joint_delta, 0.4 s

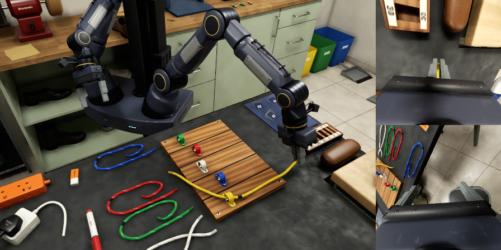R joints 50 -47 73 137 60 44 169, 291 -3 956, 44 39 -80, -1 -90 -44, 110. L joints 66 20 2 75 -14 48 -99, 273 732 896, 12 31 -94, 61 72 32, 6. Torso joints 417. Camera 979 638 1558, -72 -28 -64, -36 93 -1

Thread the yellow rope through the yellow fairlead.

L520503500499511485475494
